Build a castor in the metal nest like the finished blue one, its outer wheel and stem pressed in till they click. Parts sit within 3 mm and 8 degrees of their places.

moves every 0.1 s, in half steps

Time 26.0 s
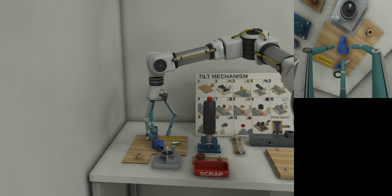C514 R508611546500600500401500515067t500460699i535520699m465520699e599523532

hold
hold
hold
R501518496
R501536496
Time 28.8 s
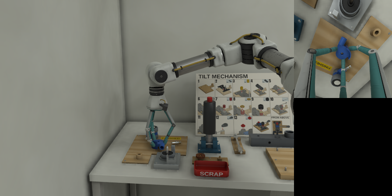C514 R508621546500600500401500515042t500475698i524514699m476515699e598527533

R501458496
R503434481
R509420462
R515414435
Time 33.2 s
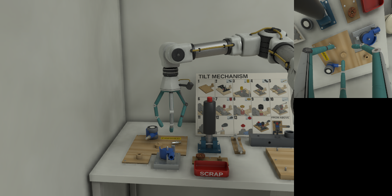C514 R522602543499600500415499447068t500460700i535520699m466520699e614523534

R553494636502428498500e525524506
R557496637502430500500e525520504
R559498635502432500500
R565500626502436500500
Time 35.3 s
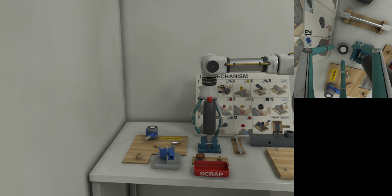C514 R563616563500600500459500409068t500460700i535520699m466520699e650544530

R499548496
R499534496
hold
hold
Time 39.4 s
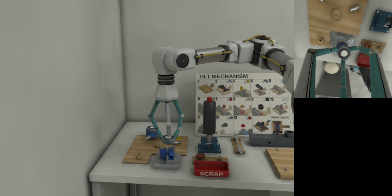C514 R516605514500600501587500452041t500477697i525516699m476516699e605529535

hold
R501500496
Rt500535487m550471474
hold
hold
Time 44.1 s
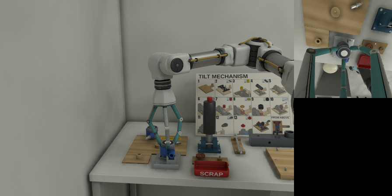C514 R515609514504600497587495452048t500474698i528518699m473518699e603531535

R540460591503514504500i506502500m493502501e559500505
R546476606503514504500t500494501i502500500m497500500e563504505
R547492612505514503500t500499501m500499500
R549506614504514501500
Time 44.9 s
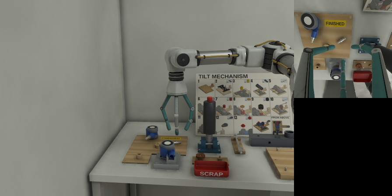C514 R529608547500600499579499439064t500462700i534520699m467520699e620536536

R509532519
hold
R502504500
hold
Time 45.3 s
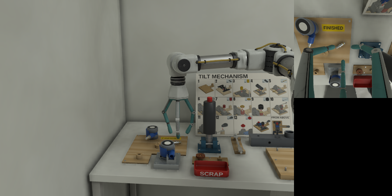C514 R530612550500600500579500438064t500462700i534520699m467520699e621538536

hold
hold
R500504500t500503500i498498500m502499500
R501510504t500509500i493496500m507496500
R501514508t500512500i490494500m510494500
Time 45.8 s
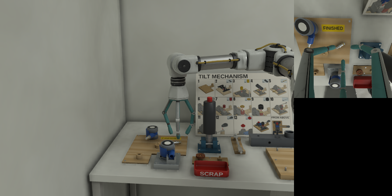C514 R530613550500600500579500438059t500465700i531518699m469518699e621538536

R501516508t500513500i490494500m510494500
R501516508t500513500i490494500m510494500
R501518508t500506500i490494500m509494500
R502528514t500505500i496498500m504498500e498504500
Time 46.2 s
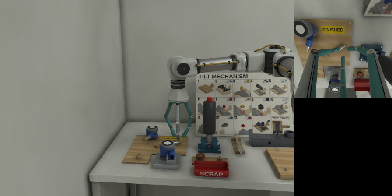C514 R530616552500600500579500438028t500481700i518511699m482511699e621539536

R502540516i496498500m504498500
R502542514t500507498i495497498m505497498
R503538508t500501500i498499500m501499500
R500524502t500499500
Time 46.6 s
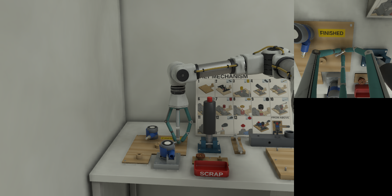C514 R530623554500600500579499438017t500486699i513508698m487508698e620540537

Rm499501501
hold
hold
Rt500498501m500500501
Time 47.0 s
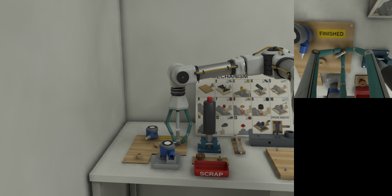C514 R530624554500600500579500438020t500484699i514509699m486509699e620540537

Ri501500501
hold
Rt500497501
R502504498t500503500i498498500m502498500
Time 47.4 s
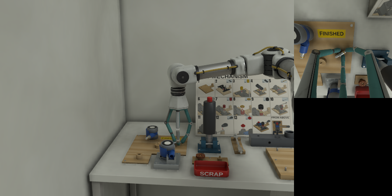C514 R530624554500600500579500438020t500484700i514508699m486509699e620540537

Rt500505500i496497500m504497500
hold
Rt500505500i496498500m504497500
Rt500505500i496498500m501500500
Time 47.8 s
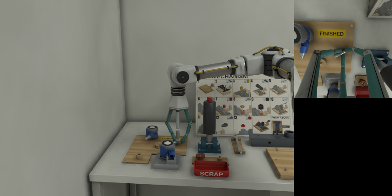C514 R530624554500600500579500438013t500488700i512507700m488507700e620540537

Rt500501500i499500500m501500500
Rt500504498i494497497m507496497
Rt500507496i489493495m512493495
R501498496500502500500t500508497
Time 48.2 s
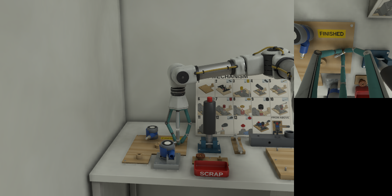C514 R530624555500600500579500438010t500490699i511506699m489506699e620541537

R501476492500506500500i490495497m510494497
R499450480500514500500
R493422455500536500500t500506498i492496498m509495497
R487406425500560500500t500504499i494497498m507495497e493468497
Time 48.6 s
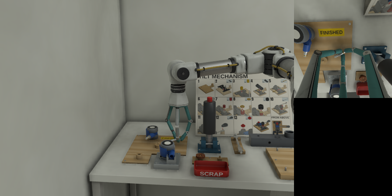C514 R530619552500600500574500433010t500490699i510506699m489506699e621539536

R484398407498578498500e487462496
R480400396498586498500e487460496
R482416393496590499500t500505498m508496497e479464495
R482438393496592499500t500506498i492496497m509495497e477470495
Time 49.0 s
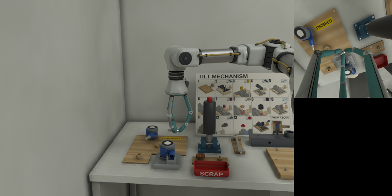C514 R527604537500600499538499408010t500490699i510506699m489506699e619533536

R482462393496592499500t500507498i491495497m510494497e475476496
R482480393495594497500m510494496e471476496
R482490393495594497500
R480498394495594497500
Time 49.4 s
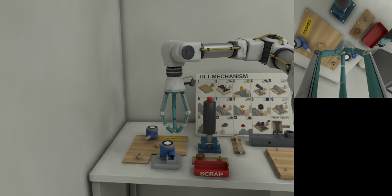C514 R523599521500600497489497401010t500490699i510506699m489506699e615529535

R482506393495592497500
R482518393497592496500
R482538392497592496500e457490496
R482558393497592496500e451496495
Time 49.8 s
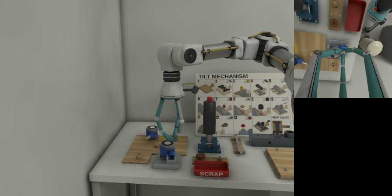C514 R521601506500600496448497415010t500490699i510505699m489506699e608526534

R482568395495592497500
R484570405495586497500
R489556437496568499500
R495538468498548498500
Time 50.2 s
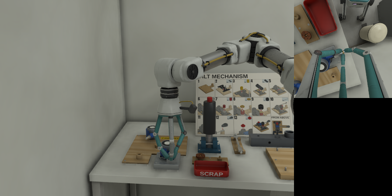C514 R517612491500600495414497449010t500490699i510505699m489506699e599527533

R500520490t500506498i492497497m508494497
Rt500504498i494498498m507495497
R500502498
R500498498500502502500i494497498
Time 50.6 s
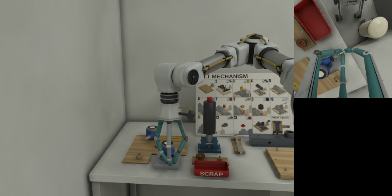C514 R517616489500600494407497463010t500490699i510506699m489506699e598528533

Rt500505499
hold
hold
R500498500498498500500
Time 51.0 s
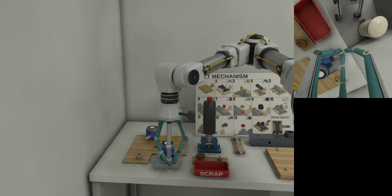C514 R517616489499600494407497464010t500489699i510506699m489506699e599528534

R501498504496496501500
R503500508494494501500
R503500510496494501500
R504500512496494501500
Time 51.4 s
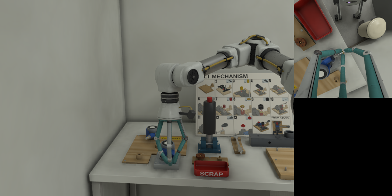C514 R517616490499600491408495461010t500489699i510506699m489506699e600529534

R502498512
R502498512
R504498512
R503498508
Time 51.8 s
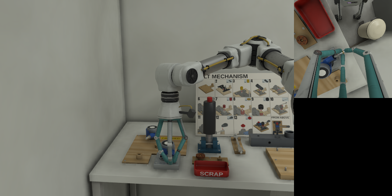C514 R517616492499600490409495460010t500489699i510506699m489506699e602530534

hold
hold
hold
hold
R499496492
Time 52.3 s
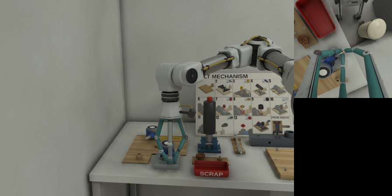C514 R518616493499600490409495460010t500489699i510506699m489506699e603530535

R498496484
R497494478e489488496
R499488478e491486495
R497468482502494500500e495484497
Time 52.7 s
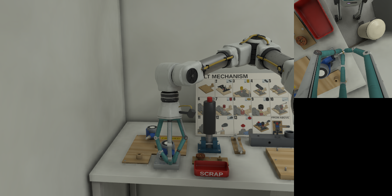C514 R517615490499600490409495460010t500489699i510506699m489506699e601528534

R499448490502488500500i495496498m508496497e499482496
R498428502502476500500e503478495
R499420518504464501500e510474497
R501436546504450501500
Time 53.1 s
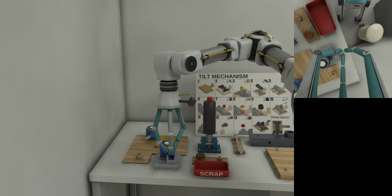C514 R517605492499600492415495447010t500489699i511505699m489506699e601525533

R503460572506438501500
R504482592506428501500
R503492603507424503500i494498498m508495497
R504496607507422503500e527522508
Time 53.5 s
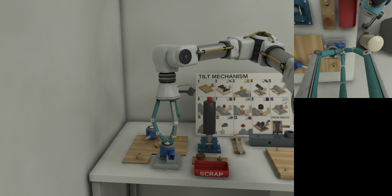C514 R517602506501600495441496420010t500489699i511505699m489506699e605526534

R506496606509422503500t500506498i493497498m509494497e527514506
R506500604509424503500t500507498i491496497m510493496
R505508598509428503500
R504528570507446503500
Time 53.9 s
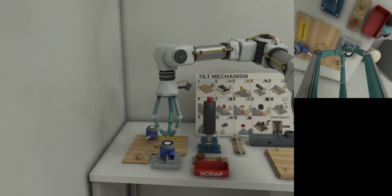C514 R518603523501600498477499403010t500490699i510505699m489506699e609529535

R502546540504466501500t500506498i493497498m509494497
R501548508t500505498i495498498m508495497
R498538486
R498522476
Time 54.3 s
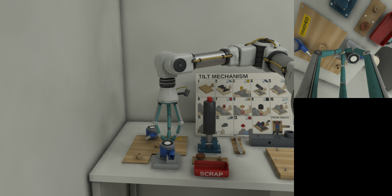C514 R518609526501600499487500401010t500490699i510506699m489506699e609532536

R496510474
R496502476
R497498478
hold
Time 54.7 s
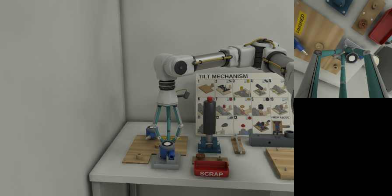C514 R517611522500600500488500401010t500490699i510506699m489506699e608533536

R500496490
hold
R501498496
hold
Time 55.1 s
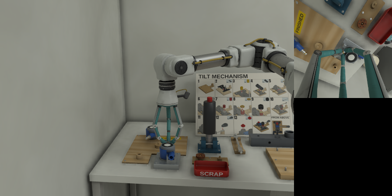C514 R517611522500600500488500401010t500490699i510506699m489506699e608533536

hold
R503496504
R504494512
R504480514e508490499
R501466510
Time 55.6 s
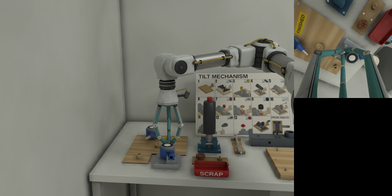C514 R518610523500600500488500401010t500490699i510506699m489506699e609532536

R501452492500506500500
R500450470500516500500
R499462441498538498500
R497478415496558499500
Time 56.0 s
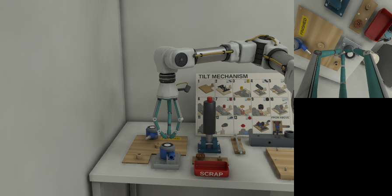C514 R518604520500600499480499402010t500490699i510506699m489506699e608529535

R497490397493572497500
R496498389493580497500e473482494
R497498387493582497500m509494496e471482492
R497500387491584497500t500506498i493497498m510493496e473480492
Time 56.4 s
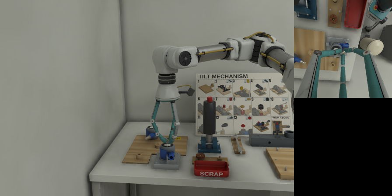C514 R517603506501600497447497415010t500490699i510506699m489506699e604526534

R498508391491582497500i492496497m510492495e471488492
R499520399491578497500t499507498i491496497m511492495e475492496
R501544427493562497500e480508499
R502560457496544499500i492496497e488522504
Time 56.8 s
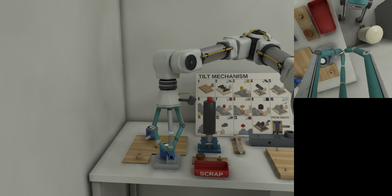C514 R516606488499600492414496449010t500490699i510505699m490506699e599524533

R504562489496528499500t500506498i494497498m509494496e501532508
R506552511t500505499i496498499m507495497e511526508
R506530515m508495497e513520506
hold
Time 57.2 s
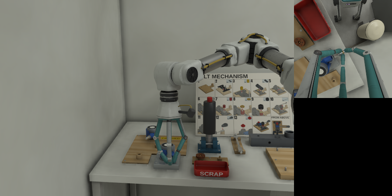C514 R517615488499600491409495460010t500489700i511506699m489506699e599528534

hold
hold
hold
hold
R500498502502504500500
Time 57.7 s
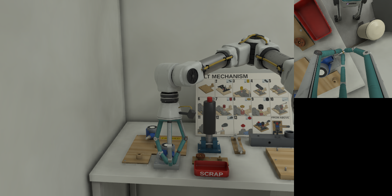C514 R517615488499600490409495460010t500490700i511506699m490506699e600528534

R501500504502506500500
R499500508502508500500
R500500510502508502500
R501500510
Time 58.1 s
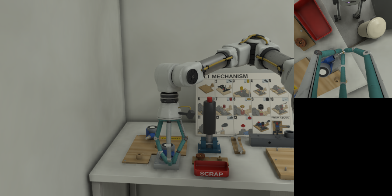C514 R517616490499600492407496464010t500490700i511506699m490506699e600528534

R501498510
R504498512
R502498512
R503498508
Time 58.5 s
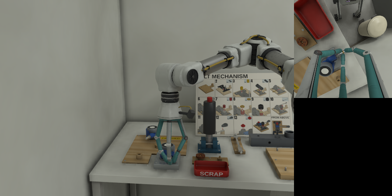C514 R517616492498600492407495464010t500490700i511506699m490506699e602529534

hold
hold
Rt500505498i495498498m507493497
hold
hold
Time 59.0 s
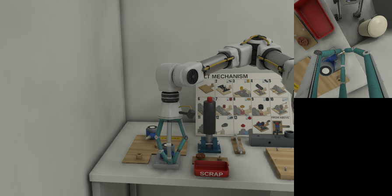C514 R517616493498600492407495464010t500490699i511506699m489506699e602529534

R501496506t500508497i491496497m511492495
R502496512t500509497i490495497
R503498518m512491495
R505498519
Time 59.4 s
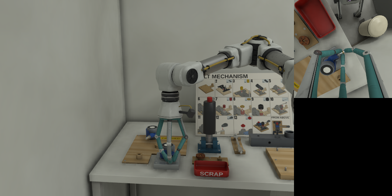C514 R518616494498600492407495464009t500490699i510505699m489505699e603529534

R505498521i491495496
R505498521
R503498518502500500500t499510496i487494495m512490494
Rt500511496i483492494m513488494
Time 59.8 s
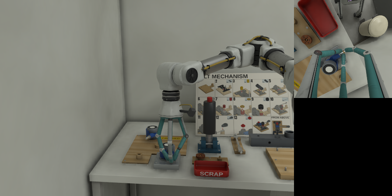C514 R518616496498600491407495464010t500491699i512506700m492507699e605530535

Rt500512495i481490492m513486492
Rm513486493
R499500504t500511496i481491493
R495500497
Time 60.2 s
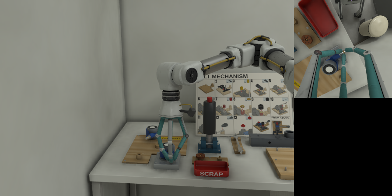C514 R518616496498600491407495464009t500491698i512506699m492507698e605530535

R495500491
R496498484i481491492m512485493
hold
hold
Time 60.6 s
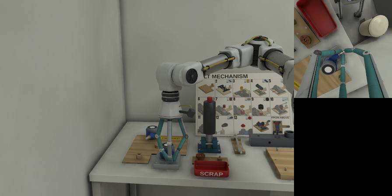C514 R518616495498600492407496464008t500490699i509505699m490505699e604530535

Rt500508497i490496496m510490495
hold
hold
R499498496
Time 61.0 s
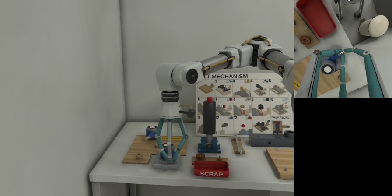C514 R518616495498600492407496464009t500490699i509505698m489505699e603530535

hold
hold
R499498496
hold
hold
R502498498
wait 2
Rm512491495
R502498498
R504498499i491495497
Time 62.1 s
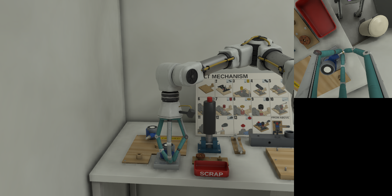C514 R518616495498600492407496464009t500490699i509505698m489505699e603530534

hold
hold
hold
hold
Rt500504499i495498498m506495498
